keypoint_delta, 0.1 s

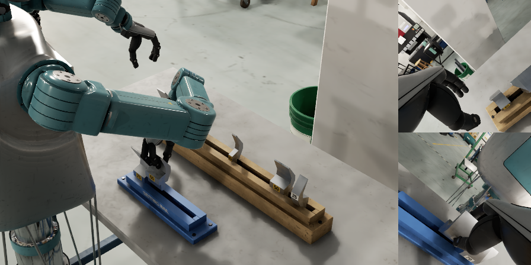R -111 992 1308, -1 100 -1, -80 -1 -61, 10, tips 16 32 124, 21 57 125, 4 58 124. L -168 866 1646, 0 100 0, -75 0 -66, 50, tips 15 -14 124, 21 -79 125, 4 -79 125. Base. Camera 1111, 0 57 82, 100 1 0

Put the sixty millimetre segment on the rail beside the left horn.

R501498500490500494506500506t505532486i498479491m500492497 L500500500496500497502500503t501501500i500500500 B500500500
